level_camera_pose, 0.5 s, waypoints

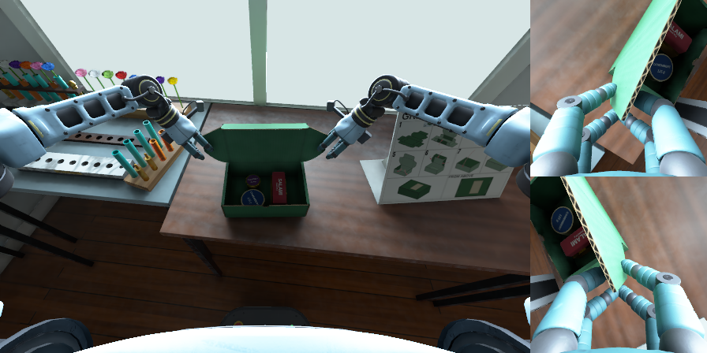R 182 475 437, -44 90 2, 49 22 84, 0, tips 18 -3 130, 19 9 131, -19 4 130, -19 -5 130. L -181 475 434, 43 90 2, 51 -23 -83, 0, tips 18 4 130, 19 -8 130, -19 -5 130, -19 5 130. Base. Head 0 54. Camera 632, 0 81 58, 100 0 0
R545619359456590502549522584000t500500500i500500500m500500500r500500500 L455619359543590502551477417000t500500500i500500500m500500500r500500500 B500500500 E500500

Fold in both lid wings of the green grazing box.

R535619347456590506588542520000t500528479i500458466m500463467r500537467 L466618347544590506589458482000t501473481i500540466m500538466r500463466
